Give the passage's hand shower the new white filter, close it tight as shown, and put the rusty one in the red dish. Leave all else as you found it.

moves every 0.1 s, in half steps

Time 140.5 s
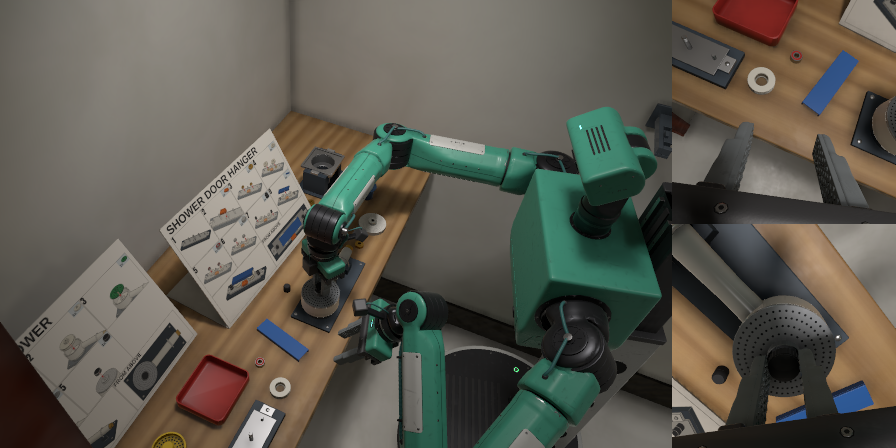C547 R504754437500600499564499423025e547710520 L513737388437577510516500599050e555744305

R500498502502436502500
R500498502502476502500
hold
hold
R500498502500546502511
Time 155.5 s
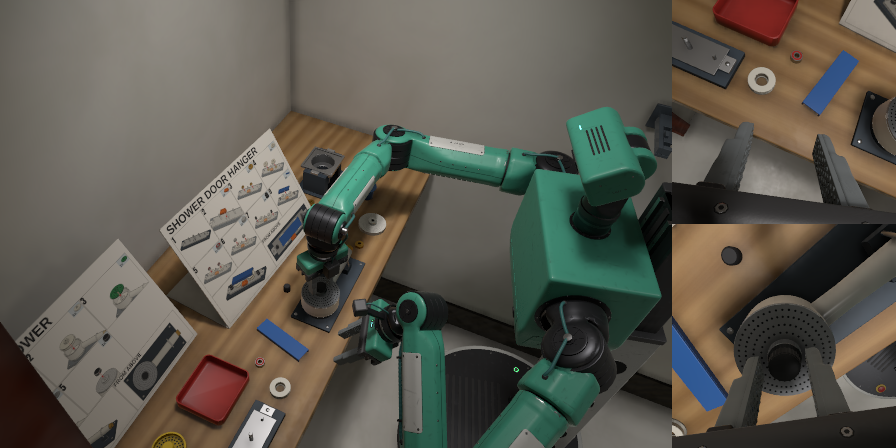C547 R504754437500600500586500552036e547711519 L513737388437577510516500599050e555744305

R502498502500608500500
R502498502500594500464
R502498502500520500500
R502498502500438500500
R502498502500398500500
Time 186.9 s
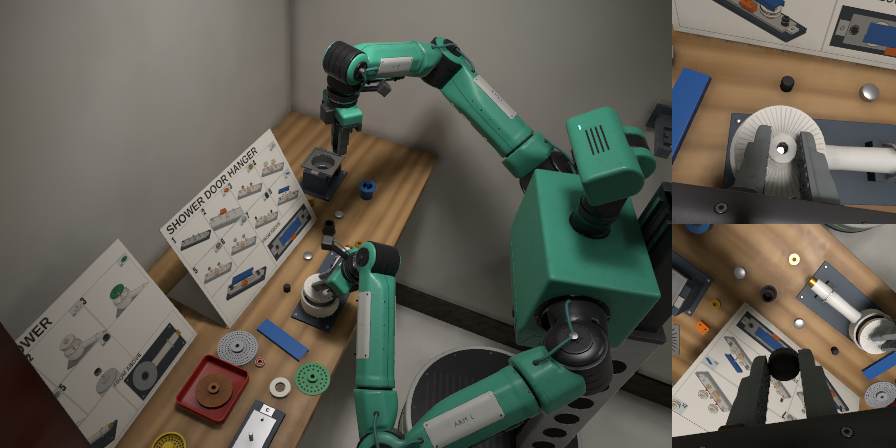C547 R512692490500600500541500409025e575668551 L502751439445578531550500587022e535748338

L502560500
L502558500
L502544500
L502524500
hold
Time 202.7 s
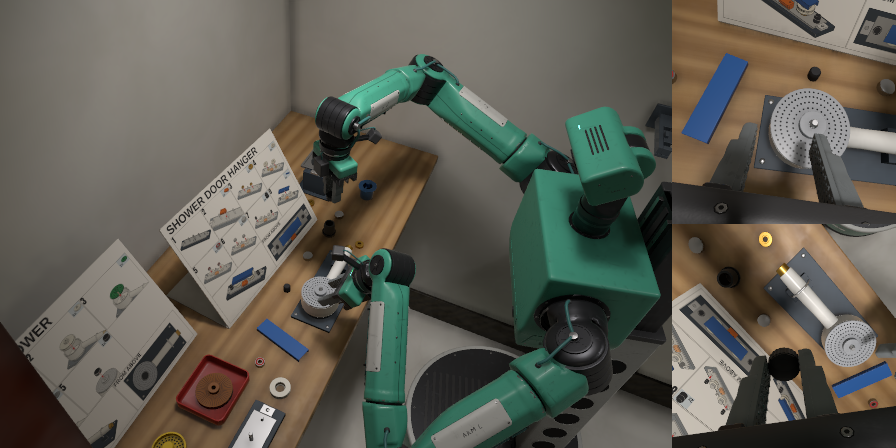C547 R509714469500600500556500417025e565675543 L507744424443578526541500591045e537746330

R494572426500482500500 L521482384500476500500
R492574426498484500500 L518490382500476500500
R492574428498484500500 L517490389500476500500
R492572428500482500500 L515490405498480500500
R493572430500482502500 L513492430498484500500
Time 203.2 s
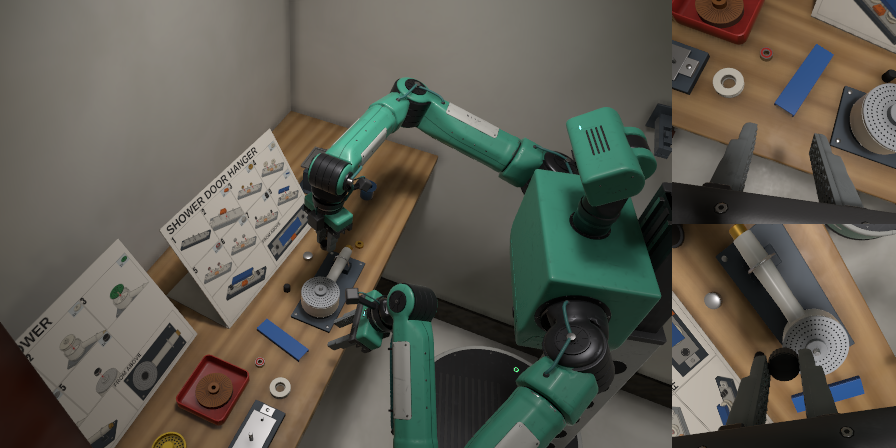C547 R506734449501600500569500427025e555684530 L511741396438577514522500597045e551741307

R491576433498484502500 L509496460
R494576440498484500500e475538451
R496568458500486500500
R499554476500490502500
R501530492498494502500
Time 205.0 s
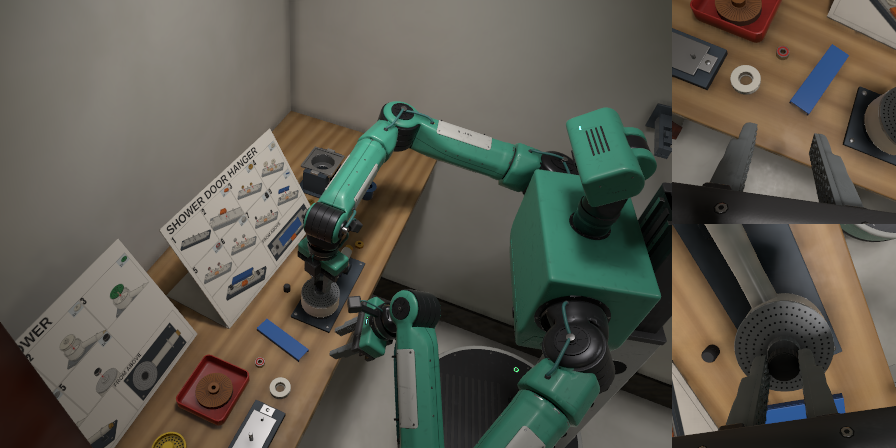C547 R504753437500600501577500437025e549694519 L512741393438577513520500598045e554740303

R502504502498546500500
R502500500498586500500
R500500502498606500500
R500500502498610500500e501486496
R500500502498612500500
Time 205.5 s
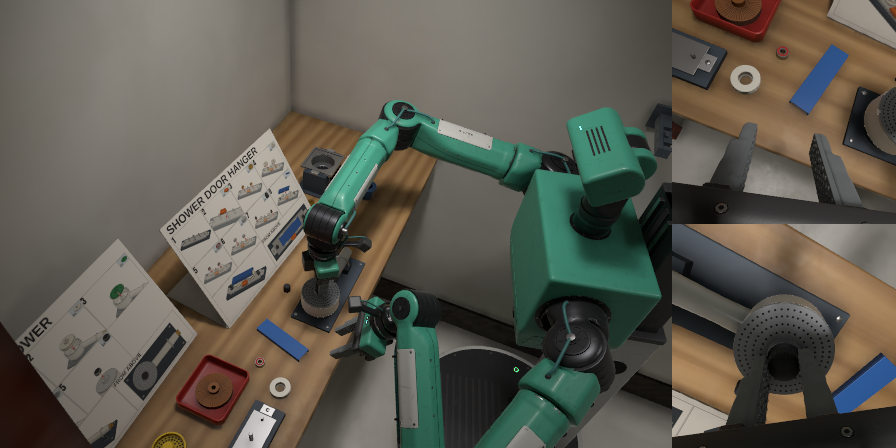C547 R504754437501600500515500401025e549692519 L512741393438577513520500598045e554740303

R500500502498612500500
R500500502498612502500
R500500502498610502500
R500500502498610502500e503482496
R500500502498612502500
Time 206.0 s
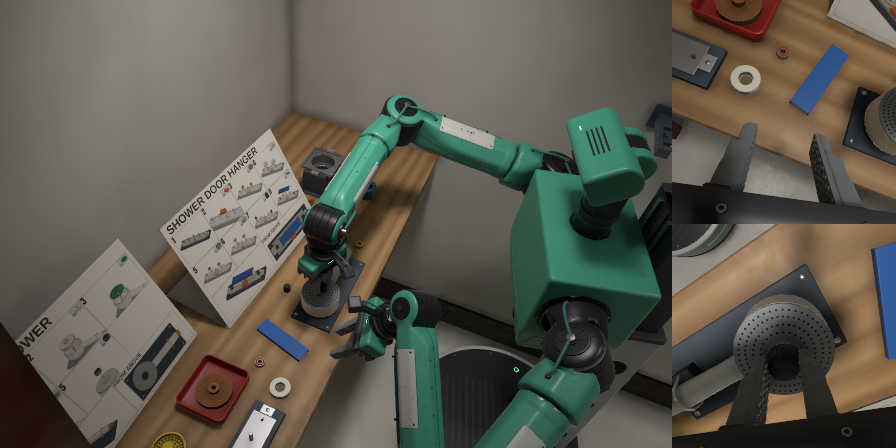C547 R504754437501600500423501436025e550688518 L512741393438577513520500598045e554740303

R500500502498612502500
R500498502498610502500
R501498504498610502500e505476495
R501498504499612504500
R501498504501612504500
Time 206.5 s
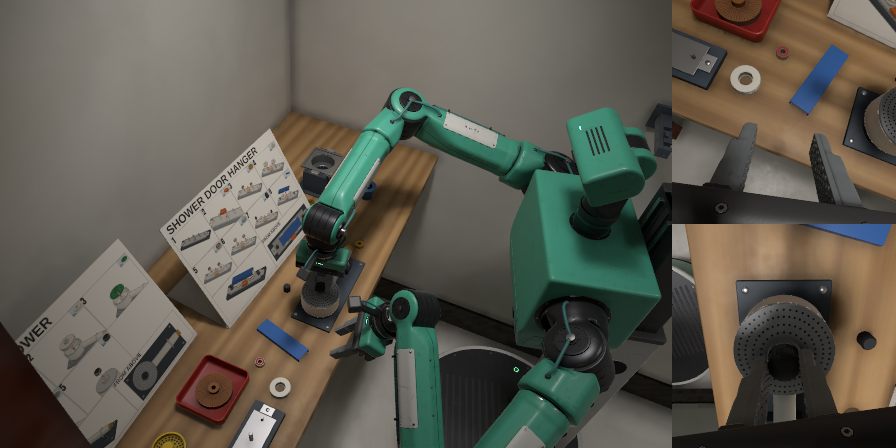C547 R504754437501600500406501534025e551682516 L512741393438577513520500598045e554740303

R503498504500610502500
R503498504500610502500
R502498502500610502500e506474485
R502498502500612502500
R502498502500612502500
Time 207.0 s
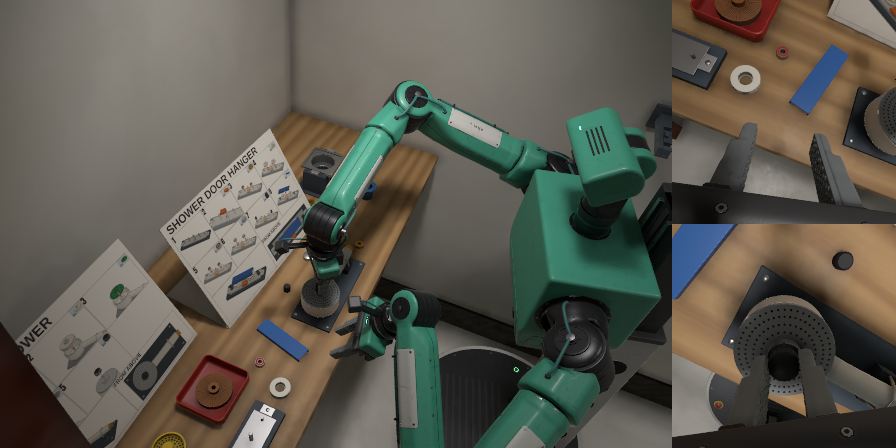C547 R504754437500600500480500598025e552676514 L512741393438577513520500598045e554740303

R502498502500610502500
R502498502500610502500e507472481
R502498502500610502500
R502498502498610500500e509470477
R502498502498610500500
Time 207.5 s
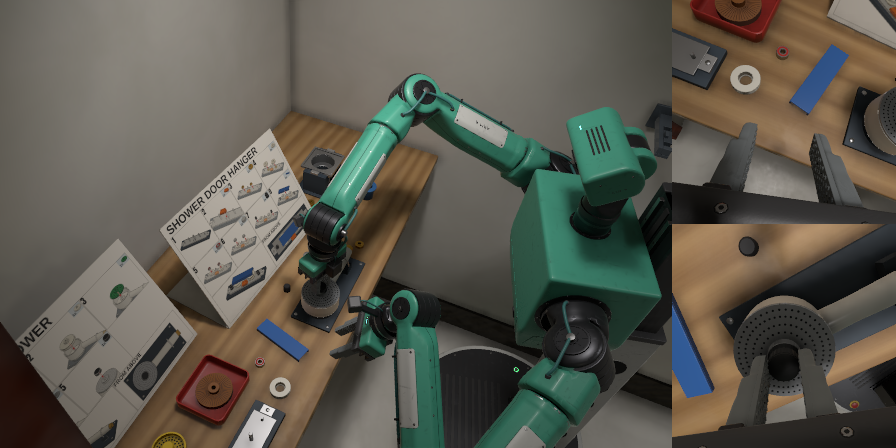C547 R504754437500600501574499568025e555668509 L512741393438577513520500598045e554740303

R502498502498610502500
R502498502498610502500
R502498502498604502500
R500498502498566502500
hold
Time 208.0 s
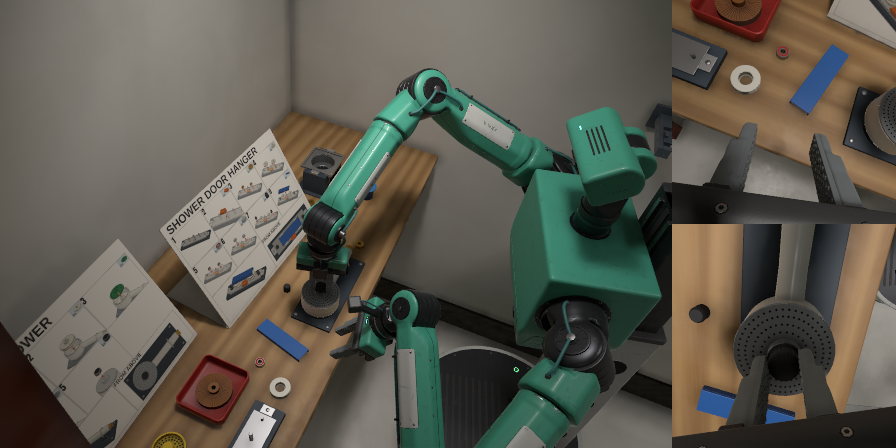C547 R504754437501600501599499485025e558661504 L512741393438577513520500598045e554740303

hold
hold
R500498500500458502511
R500498500500414502500
R502498502500396500500
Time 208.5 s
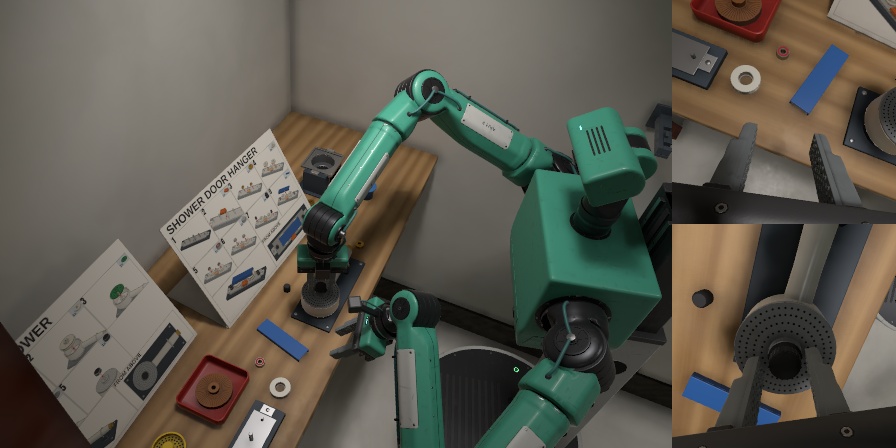C547 R504754437500600500599500514036e557664506 L512741393438577513520500598045e554740303

R503498504500394500500
R502498502500394502500
R504498501500394502500
R504498501502396500500
R502500502502396500500e489530510
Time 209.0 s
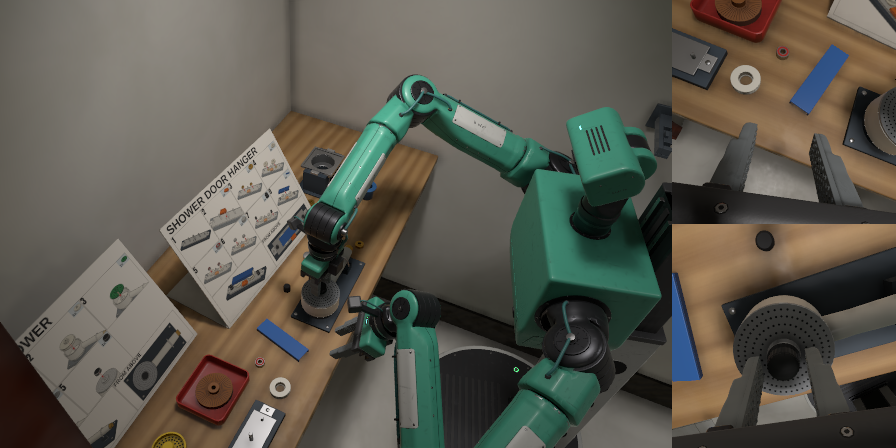C547 R504754437500600500543500590036e554672512 L512741393438577513520500598045e554740303

R500500500502394500500
R502498502500394500500
R502498502500396500500
R502500502500396500500
R502498502502394500500e495520505
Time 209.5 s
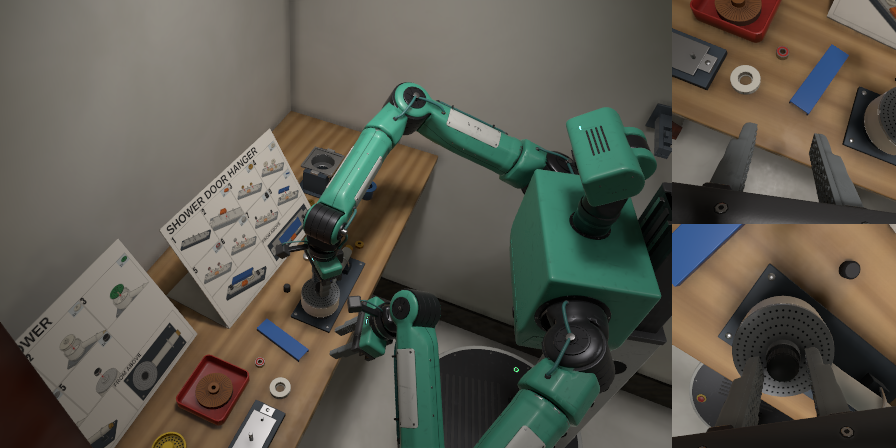C547 R504754437500600500450500586036e552679515 L512741393438577513520500598045e554740303

R504498501502394500500
R504498501500394500500
R502500502500394500500
R500500502500396500500
R502498502502396500500
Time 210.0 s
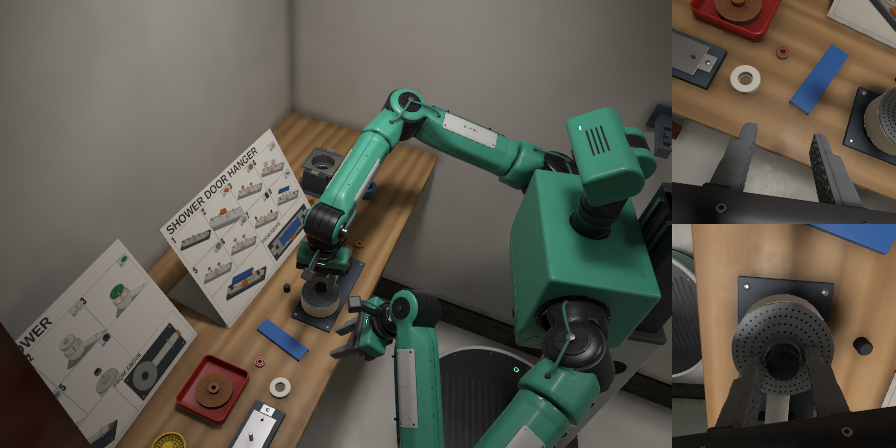C547 R504754437500600500400500506036e550685517 L512741393438577513520500598045e554740303

R504498501502394500500
R504498501500394500500e496514501
R502498500500396500500
R502498502502396500500
R502500502502394500500
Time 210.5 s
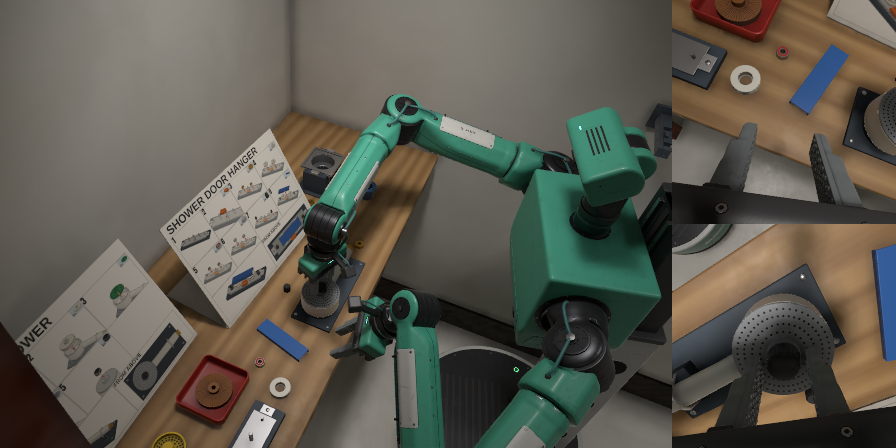C547 R504754437500600500439500421036e549689518 L512741393438577513520500598045e554740303

R502498502500394500500
R502498502500394500500
R502498502502410500465
R502500502502484500500
R504498499500564500500e501490496
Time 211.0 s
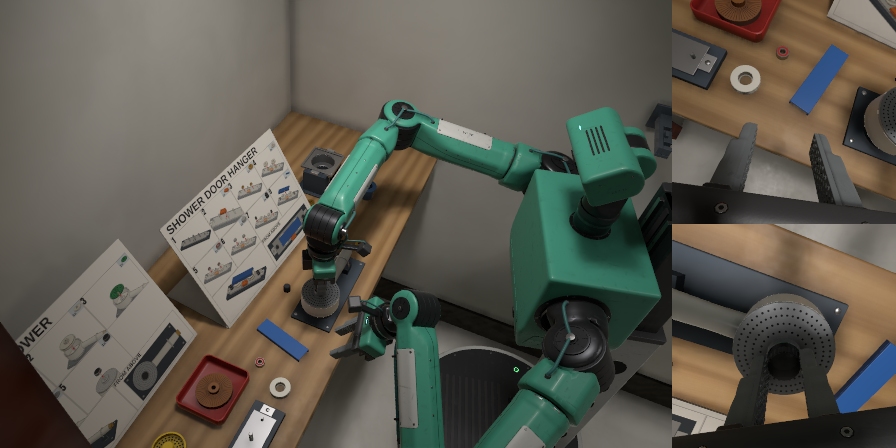C547 R504754437500600500506500400025e549693519 L512741393438577513520500598045e554740303

R502498502498602500500
R502498502498610500500
R502498502498610500500
R502498502498610500500e503482495
R502498502498610502500
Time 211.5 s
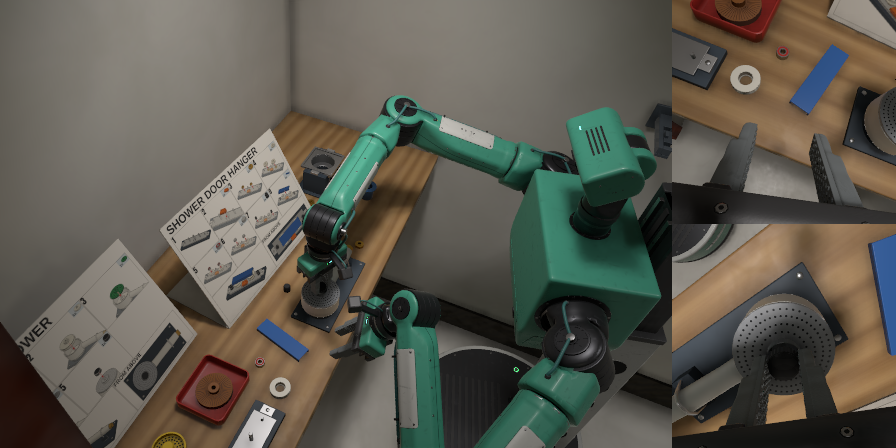C547 R504754437501600500420501440025e550688518 L512741393438577513520500598045e554740303

R502498502498610502500
R502498502498608502500
R502498502498608502500
R502498502498610502500e502476488
R500498502500610502500
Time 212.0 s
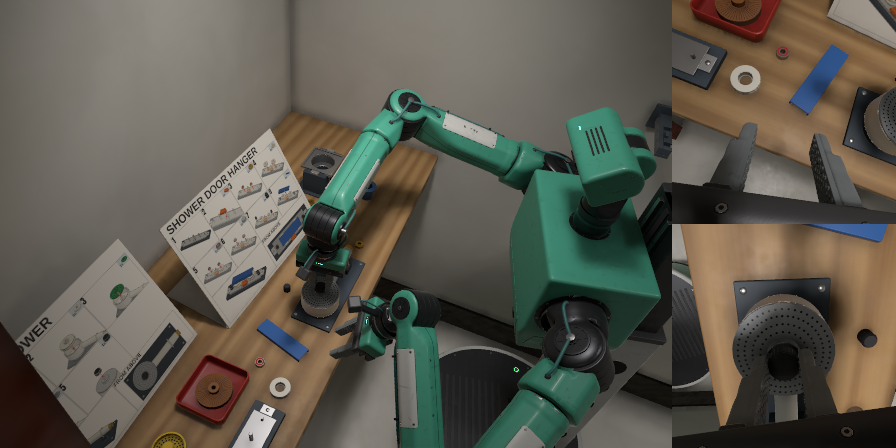C547 R504754437501600500407501536025e551683517 L512741393438577513520500598045e554740303

R500498502500610502500
R500498502500610502500
R500498502500610502500
R500496502498610502500e506472485
R500496502498610502500
